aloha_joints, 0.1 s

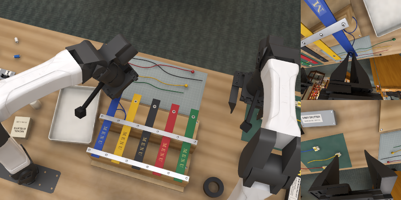R joints 1 24 76 80 91 1, 396 -296 116, 1 -2 -100, 0 100 -2, 75. L joints 36 8 94 57 90 1, 344 91 127, 29 -20 -94, 58 81 0, 10. Camera 22 -105 917, 39 11 -92, 28 -96 1
[0.636, 0.137, 1.648, 0.998, 1.576, 0.011, 0.14, 0.021, 0.419, 1.326, 1.391, 1.594, 0.017, 1.00]

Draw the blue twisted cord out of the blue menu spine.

[0.636, 0.097, 1.648, 0.991, 1.578, 0.011, 0.00, 0.021, 0.419, 1.326, 1.391, 1.594, 0.017, 1.00]
